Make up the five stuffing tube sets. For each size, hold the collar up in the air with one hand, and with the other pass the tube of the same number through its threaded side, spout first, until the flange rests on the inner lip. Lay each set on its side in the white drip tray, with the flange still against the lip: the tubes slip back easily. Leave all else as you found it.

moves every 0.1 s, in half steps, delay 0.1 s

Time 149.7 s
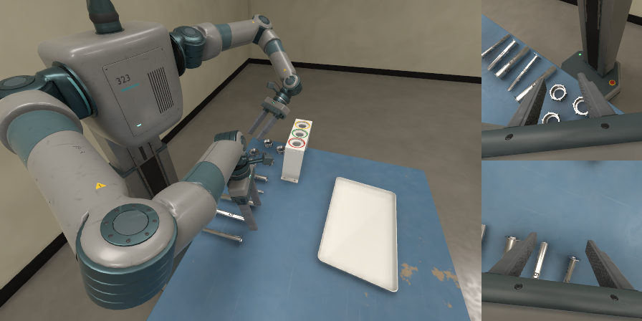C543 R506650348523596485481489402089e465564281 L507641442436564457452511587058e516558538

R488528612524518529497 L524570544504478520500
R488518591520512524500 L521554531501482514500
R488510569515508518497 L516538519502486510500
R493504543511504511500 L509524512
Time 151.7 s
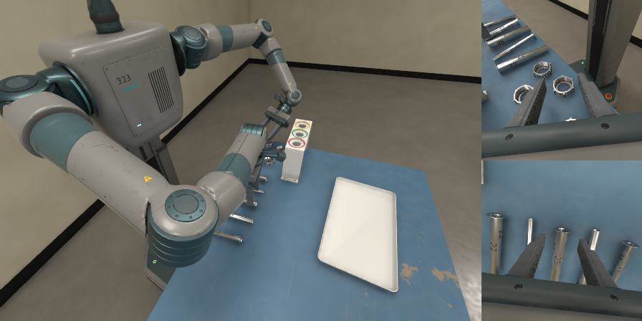C543 R505657372500600500469500405059e473574294 L513656451435554447437500577058e518561536

R498498501500500500497
hold
R498498501500500500497
hold
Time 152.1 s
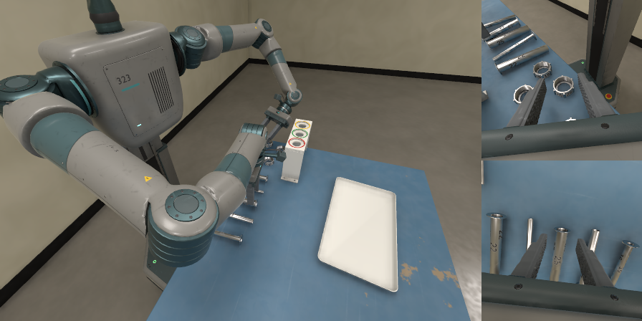C543 R505657372500600500470500405053e473574294 L513656451435554447437500577058e518561536

R499504498499500498497 L492502497
R507518495 L486512491
R512534493499500498497 L477526485
R514548492 L473540480
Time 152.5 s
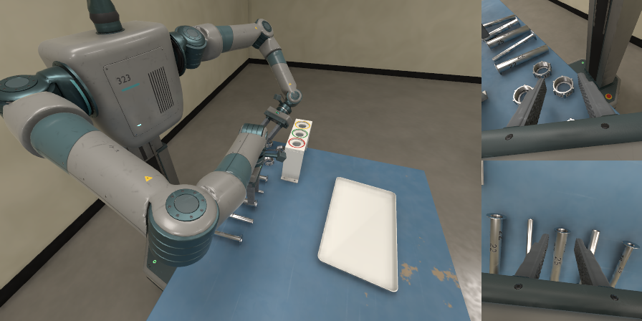C543 R505658372500600500470500405047e473574295 L512657451435554447437500577058e518562536

R510554494 L474546482
R506552498502502499500 L479548485
R502544499 L486540491e523520476
R499534498 L489532494e518518480
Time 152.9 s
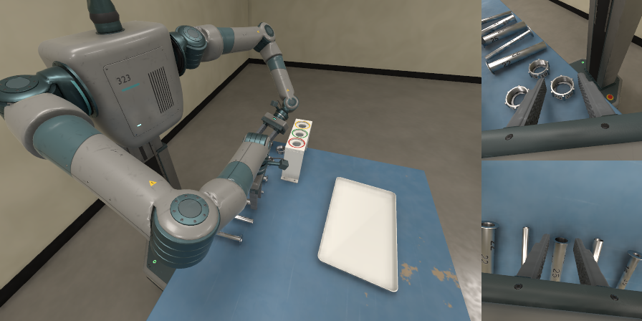C543 R507666371500600500469500405044e473579296 L509664448435554447437500578058e520565534

R497522499 L494522496
hold
hold
R497500499
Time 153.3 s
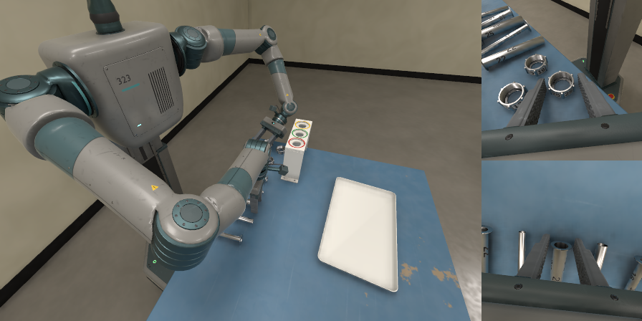C543 R508670371500600500469500405044e472582296 L508668447435554447437500578058e522567531

R497500499500500500497 L498498501502500499460
L497498499500500500460
R497500499500500500497 L497498499500500500460
hold
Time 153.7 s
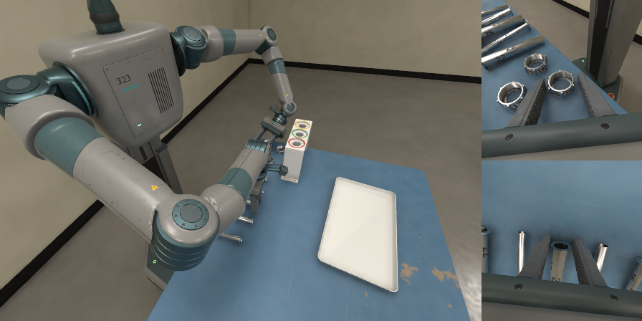C543 R508671371500600500469500405041e472582296 L508668448435554447437500577058e522567531

R498498501500500500497
R498498501 L498498501500500500490
L498498501500500500490
L498498501500500500490
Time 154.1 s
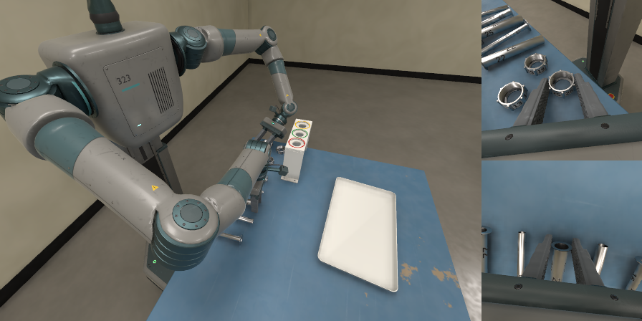C543 R508671371500600500469500405036e472582296 L508669448435554447437500578046e522568531

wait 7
R497498497
R496498495
hold
hold
hold
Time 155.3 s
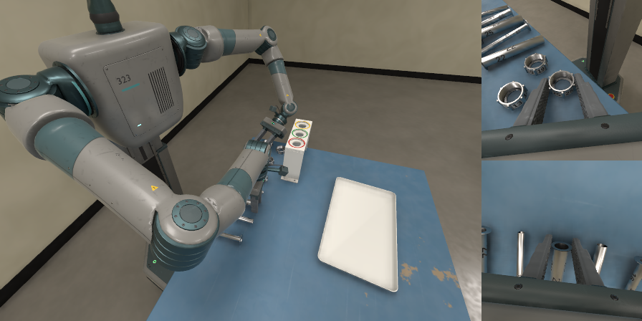C543 R508671370500600500469500405036e472582296 L508669448435554447437500578046e522568531

hold
R496484501 L497494497502500499500
R495466504499498498500 L497488497
R491440506 L494474496
R490418506 L491462495
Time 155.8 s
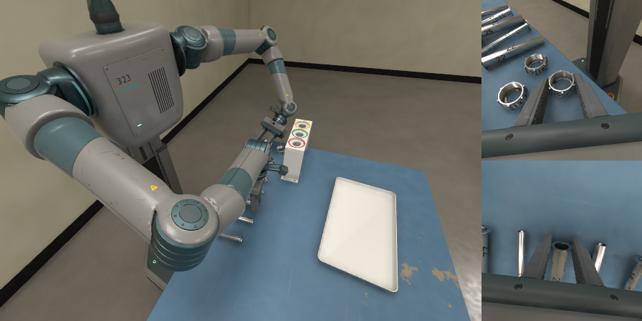C543 R507669371500600500469500405036e472581296 L508668447435555447437500577046e522567531

R487396505500500500500 L487446488
R486378503 L485434482499498498500
R486366503 L482422475500496500500
R486360503 L481414469498494501500
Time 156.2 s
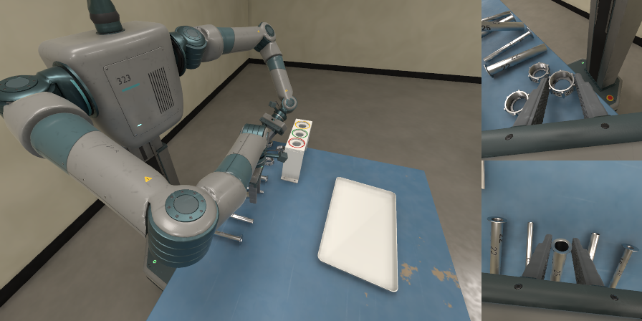C543 R506657371501600500469500405036e473573294 L507663446435555447437499577046e520564534

R486358503 L482408460498492501500
R486358503e508402499 L486404452498490501500
R491356504 L490402442500490500500
R493356503 L498402434498490501500
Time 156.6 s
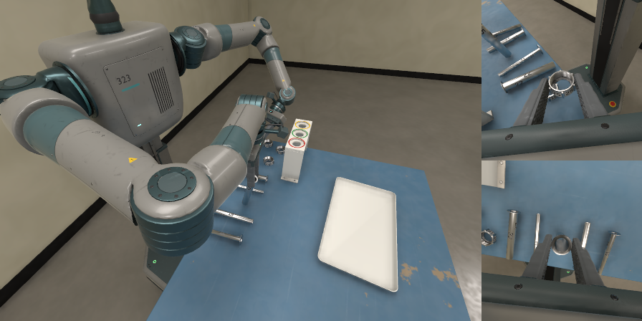C543 R504633372501600500469500405036e475558292 L504648440438555445434500575046e516559538

R498356505500502500500 L506406422498490501500
R502358506499504498500 L518410414498488501500
R510360509499506498500 L532418401498488501500e541502469
R519364510499506498500 L543426395498488501500e555506453
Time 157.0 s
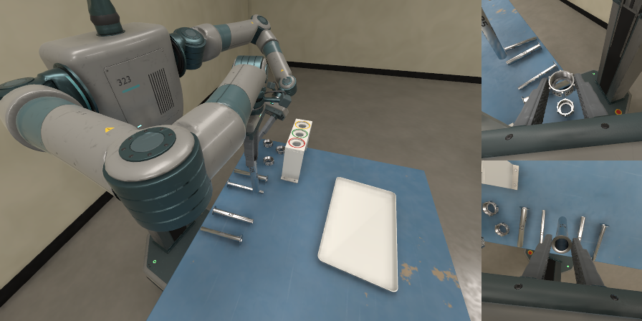C543 R504610373501600500468500405036e475543293 L505633429441555441430500571046e515558539

R530372512499506496500 L558440389498488501500
R542384514499506496500 L567452386500486500500
R553396516499508496500 L575464385500486500500
R565408518499508496500 L578474386499486498500
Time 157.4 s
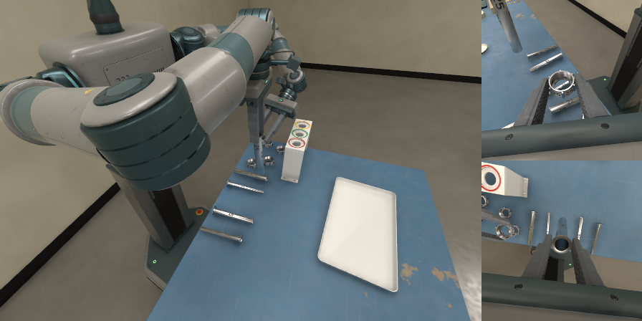C543 R509590375503600499465500406036e475529297 L514623412444555438425500566046e525559531

R574422520499508496500 L578484386499486498500
R582436522498506494500 L573490390499486498500e565514412
R582458522498506494500 L559492398499486498500e556510418
R574478520498506494500 L542492409497486499500e545506429
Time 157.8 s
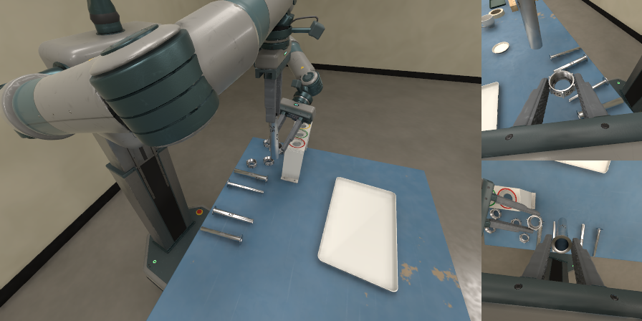C543 R520577378504600498461500408036e477522305 L527620395449555434421499561046e536562518

R558498516 L519490428500488500500
R539508511499504496500 L503488447
R519510505 L496490467500494500500
hold
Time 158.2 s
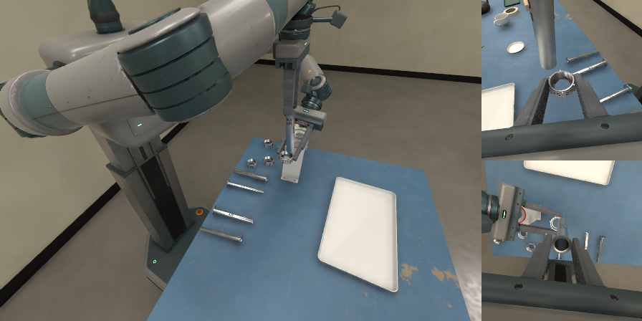C543 R531575381505600497459500409036e481521313 L532619382453555431417499556046e542562508

hold
hold
hold
R496504500506500509500
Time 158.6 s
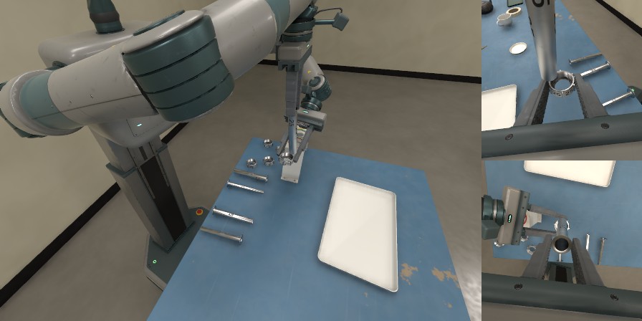C543 R532576381506600497458500409036e481521313 L532619380454555430416500555046e542562507

R492508497510500515500
R494514496512500519500
R498520494510500515500
R499528496
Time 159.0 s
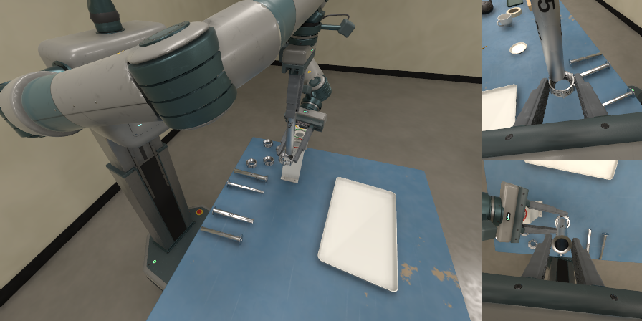C543 R532577381499600501458501409036e482524313 L532619380454555430416500555046e542562507

R497532499
R496536500
R496538500
R496544500 L496496500
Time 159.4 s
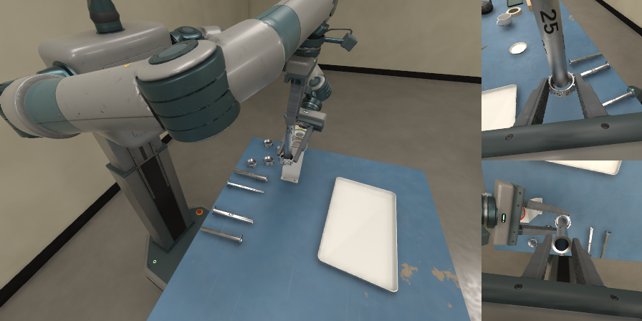C543 R532583380496600503458501409036e483528312 L532619380454555430416500555046e542562507

R497552499
R497572499
R497590499
R497602499
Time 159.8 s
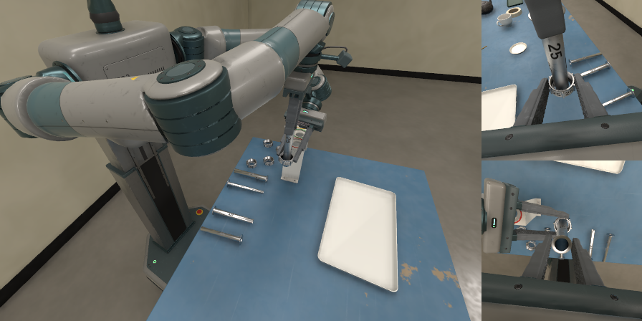C543 R533592380496600503458501409036e483533311 L532618380454555430416500555046e542562507

R496606500
R496596500
R496582500
R496562500
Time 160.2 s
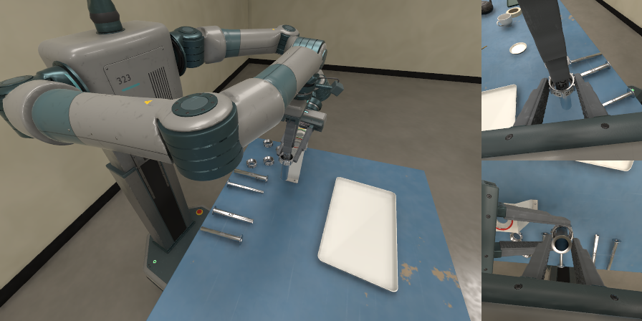C543 R533609380496600503458501409036e484543310 L532618380454555430416500555046e542562507

R497546499500500500506
R497526499
hold
R496504500
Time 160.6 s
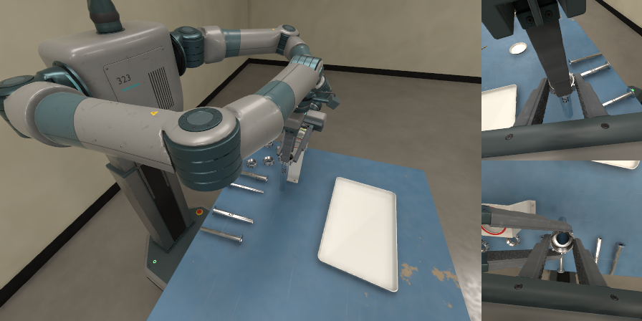C543 R533616380496600503458501409042e484548310 L532618380454555430416500555046e542562507

R496500500
hold
hold
R495482498
R493464494
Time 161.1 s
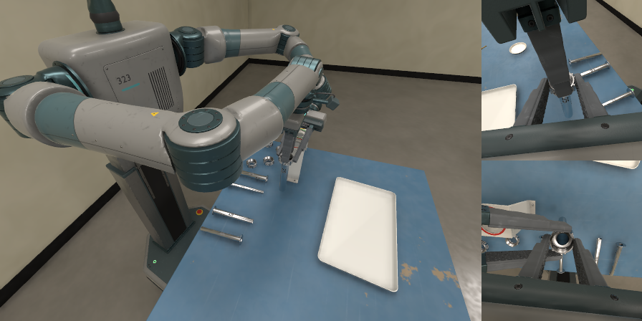C543 R533616380496600503458501409042e484549310 L532619380454555430416499555046e542562507

R488450485 L500498500
R482446477500500500505 L506498500499498498500
R474456465 L523498499499496498500
R466468457 L544496498499494496500
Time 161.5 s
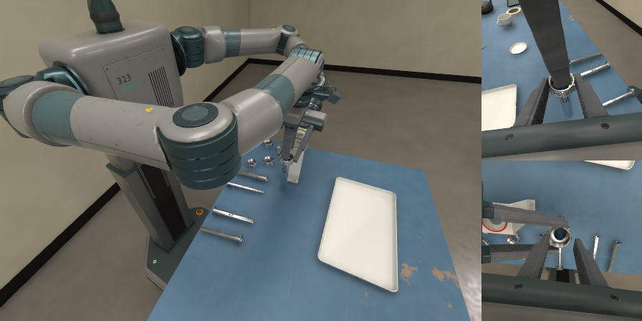C543 R532612379496600503458501409044e483545308 L532618380454555430416500555046e542562507

R457480444 L574496497497490497500
R448482432500500500500 L598496494497486497500
R442484424 L622496493496482495500
R438486423 L637496494496480495500
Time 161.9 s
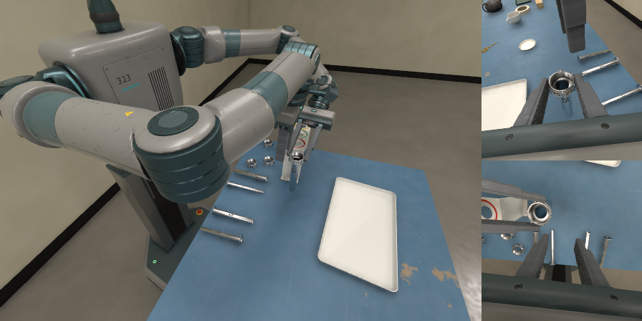C543 R526606371496600503458501409047e479543300 L542618380458555427414502551046e543563507

R438494430499500498500 L646496494495478493500e516506470
R441500437e452496437 L648496494495478493500e515508468
R445510446 L648498494494476491500e517508466
R449516453498500501500 L650498493494474491500e517512461
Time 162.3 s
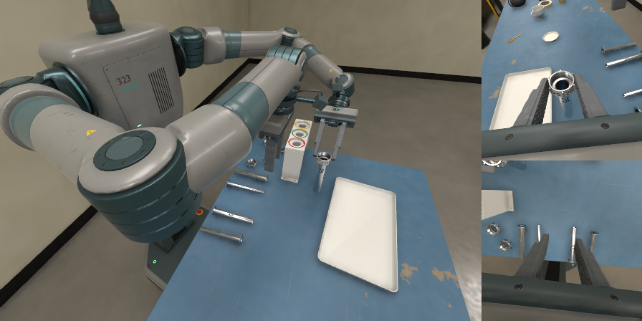C543 R517605359497600503458502409047e471542287 L565618379467554422409505541046e544564503

R451530461 L649502496494474491500e520514453
R455540466497500499500 L650504495494472491500
R457556472 L648510494493470492500
R459568477 L648518494493468492500
